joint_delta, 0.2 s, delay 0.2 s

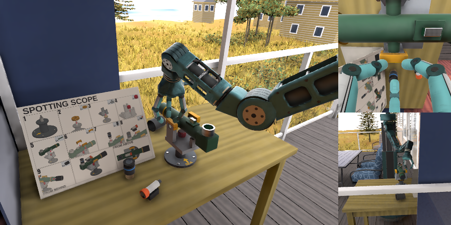R joints -25 41 77 -30 -91 -133, 591 187 210, 0 3 -100, -87 48 2, 36, tips 0 -23 152, 20 12 152, -28 16 152. Torso joints 750. Base. Camera 8 572 589, 74 -49 -46, -53 -84 4

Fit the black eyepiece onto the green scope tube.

R480491532493515485519t500485501i512507501m495503500 B500500500
